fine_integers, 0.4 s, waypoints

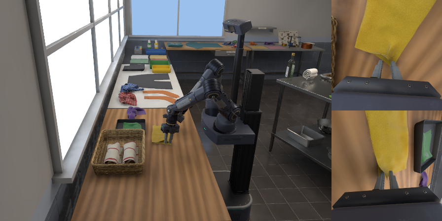R 439 7 23, 59 -7 -81, 80 -10 59, 13. L 464 248 21, 14 4 -99, -94 -30 -14, 24. Base. Camera 616 1813 905, -8 -92 -39, -100 8 2
43877,653,2295,19575,17276,5662,1278,46392,24830,2078,-24419,17825,-1308,2358,0,0,0

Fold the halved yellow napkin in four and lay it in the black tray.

42524,889,4510,19575,17279,5670,1278,46282,24806,4414,-24415,17829,-1311,2358,1,4,0
